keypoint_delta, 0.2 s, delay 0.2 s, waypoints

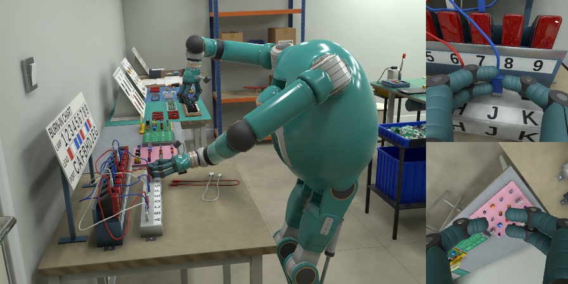R -106 349 1706, -15 98 9, -54 -1 -84, 19, tips 0 -19 130, 12 18 131, -12 18 130. L -248 524 1444, -97 11 -24, -24 2 97, 7, tips 0 14 130, 12 -7 132, -12 -13 131. Base. Camera 587, -1 29 96, 100 4 0

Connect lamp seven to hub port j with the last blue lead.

R499500500502501503497501496t500500501i500500501m500500501 L499507506504501480503501494t500485490i500514491m500514492 B500500500
